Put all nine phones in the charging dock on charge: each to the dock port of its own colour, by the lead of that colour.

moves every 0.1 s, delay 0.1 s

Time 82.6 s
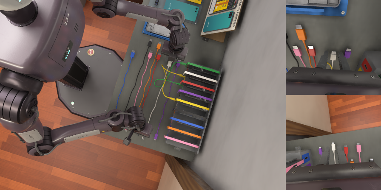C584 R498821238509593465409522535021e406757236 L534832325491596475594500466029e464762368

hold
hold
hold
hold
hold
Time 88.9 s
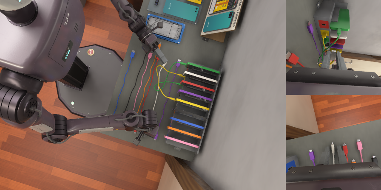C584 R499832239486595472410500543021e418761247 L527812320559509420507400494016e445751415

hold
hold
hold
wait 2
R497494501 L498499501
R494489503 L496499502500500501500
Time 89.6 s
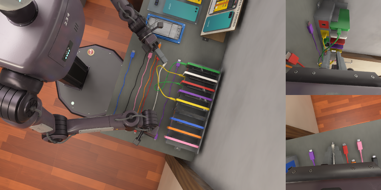C584 R499832239486595472410500543007e418761247 L527812320559509420507400494016e445751415

R484483507 L489501505502500503500
R474480511 L479504508505500507500
R466481515500499500500 L466508511510500513500
R464482519500496500500 L455510512513500517500
R476479527500491500500 L454505511513500518500e489474525
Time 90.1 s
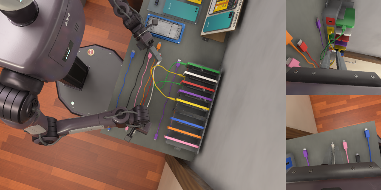C584 R489824245487595472409500542007e407761245 L518814323557522421518403486016e440746421

R492475534500486500500 L460496508512500516500e495474523
R505471539500482501500e510500499 L475481502508501510500
R512469541500479500500e517503503 L489468498502502504500
R517472540499478497500e521502501 L498467498496507500500
R519477536498478494500 L503473500491512497500
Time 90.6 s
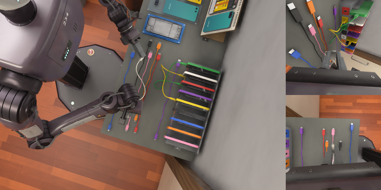C584 R485809264496595469401501515007e406759242 L501808327548548427540414469016e437732433

R524484532497477490500 L506481502486517495500
R529489527497477486500 L508488504484520494500
R531492525497477484500 L510490505483521493500
R531493525497477484500 L509491506483521493500
R531493525496477485500 L508491507486522494500
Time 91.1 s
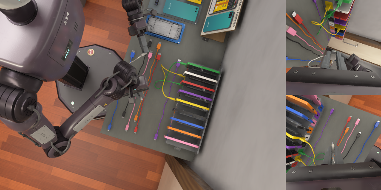C584 R500801281530590468407520470007e422755233 L505798328524523406523404482016e451728437

R530494525497477488500 L508491508490522495500
R527497525497477496500 L508494510498523496500
R525500526496477504500 L508496510506523495500
R524502526495478510500 L508497511512523495500
R522503525494478514500 L507498512514523495500
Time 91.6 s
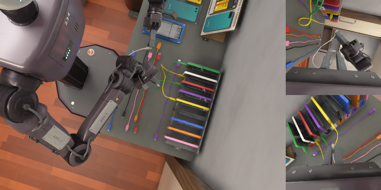C584 R517799295553583481432528432007e440749230 L510795333483512402508401486016e473728432

R521505524494478515500 L508499512515522495500
R522506523494478515500 L508499511515521495500
R520509519495481513500 L506498508512518496500
R517513515496485510500 L503498505508512498500
R515516507498491505500 L499499502504506499500
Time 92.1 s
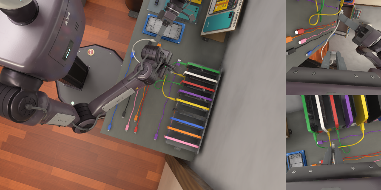C584 R530803309534594490461504408007e445756258 L516794340451538422490408462016e494721422

R513516499500496502500e521488502 L497499500
R510512496500499500500e516490498
R507505496
R503501497
R500500499
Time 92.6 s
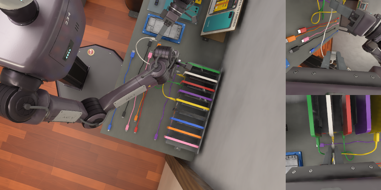C584 R538810310530595490469500405007e453751260 L516794341447541426487409460016e497720420

hold
hold
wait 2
L498499498
hold
L498500498
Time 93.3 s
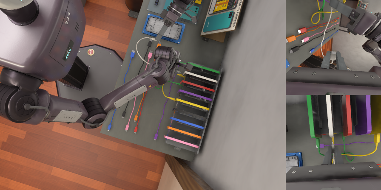C584 R538810309530595490469500405007e454751260 L516794341447541426487409460016e497721420

hold
L498499499
hold
R500499499
R502499499
R505499498
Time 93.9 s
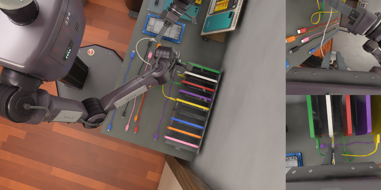C584 R538810309530595490469500405007e454751260 L516794340447541426487409460016e497721420

R508499497
R511499496
R513498495
R513498495
R515499494
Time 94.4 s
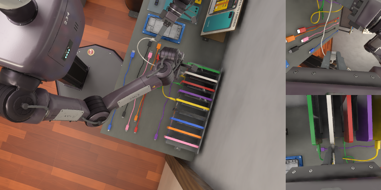C584 R543811308528595491470500405007e457749262 L515794340447541426487409460016e497721420

R513499494
hold
hold
hold
R510498495
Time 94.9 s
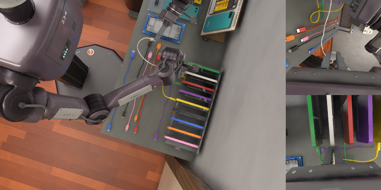C584 R543811308527596491470499405007e458748263 L515794340447541425487409460016e497721420

R506498496
R503498497
R501498498
R500498498
hold
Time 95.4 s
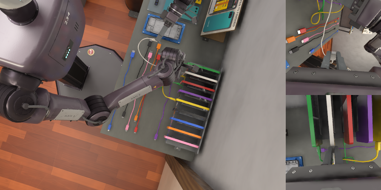C584 R543811308528596491469500405007e457749262 L516794340447541426487409460016e498721420

hold
hold
hold
R500498499500500499510
hold
hold
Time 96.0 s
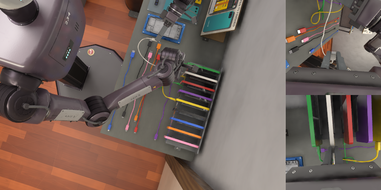C584 R543811308529595491469500405007e457749262 L516794340447541426487409460016e497721420

hold
hold
hold
R498497499
R496492500
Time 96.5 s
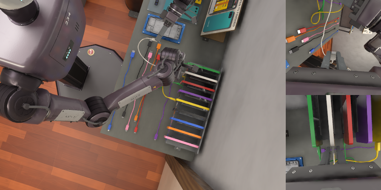C584 R543810308529595491469500405017e457749261 L516794340447541426487409460016e497721420

R491484500501500499506
R483476499503499498500
R474473494506498497500 L497499496
R464475487511496494500 L494499489
R456480481514495492500e444521479 L490499477
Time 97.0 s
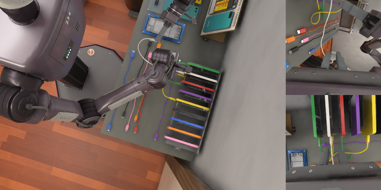C584 R535799307534594498472508404023e448755260 L516794339447541426487409460016e497721420

R451482478516494491500e439515475 L487498463
R452484479516494491500e437507468 L485499455
R453486482514497490500e436495456 L484499451
R460489490510500490500e443485452 L486499456
R472493500505503491500 L490499470
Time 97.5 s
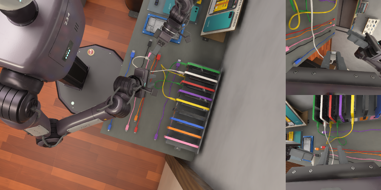C584 R509790296550583525484538409023e413760243 L508794317447541426487409460016e496727416

R482497505501505492500 L493500481
R486499507500506493500e495480466 L495500485
R486499506500507494500 L495499484
R485499503500508494500 L494499484
R487501503499508493500 L494499486
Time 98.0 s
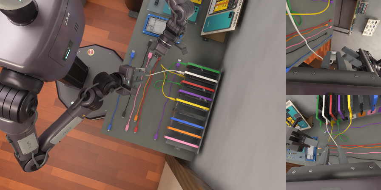C584 R500789299562575521480542411023e402750224 L505794306447541426487409460016e497732410

R490504504499508493500 L495499489
R491506505499509493500e504514519 L495500490
R496508505498508494500e496517526 L496500493
R505513504e496512521 L498499497
R511513503500502499500
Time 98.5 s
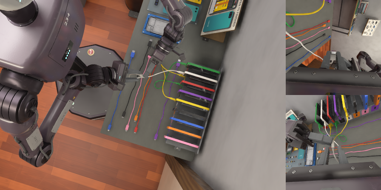C584 R496792302573568510473542413023e405753228 L503794301447541426487409460016e497734407

R510509501
R505504500500501500477
hold
hold
hold
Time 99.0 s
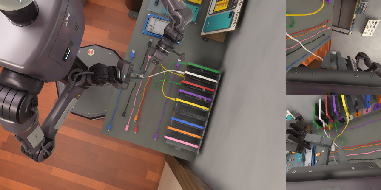C584 R500796302573568509472542414022e405755231 L503794301447541426487409460016e497734407

R499500500
hold
hold
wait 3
L498499500500500500512
hold
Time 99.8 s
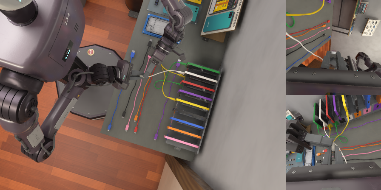C584 R500796302573567509472542414008e405755231 L503794301447541425487409460016e497734407

hold
hold
hold
L502498504
R499499499 L505495508
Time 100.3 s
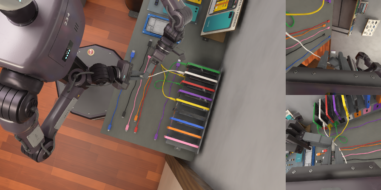C584 R500796302573568509472542414008e405755231 L503794301447541425487409460028e497734407

R504501495499499502500 L511492514499498500500
R510503489499499506500 L516490519497494500500
R518506480497499510500 L519493516493487500500
R525509472494498513500 L520498511490481501500
R528510465489499510500 L519501508489478501500
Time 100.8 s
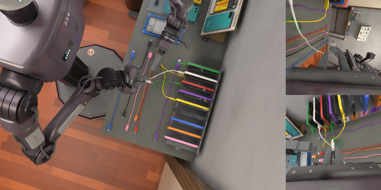C584 R507799296565576507469535412008e407754229 L512791309458535416493407465028e494732415

R529509463483499505500 L520501507489475501500
R529510467480499499500 L520502506492474501500
R527513471480499495500 L520504506496474501500
R520522477485499496500e535489490 L519505506503473500500
R511531487492499498500 L517506505509473501500
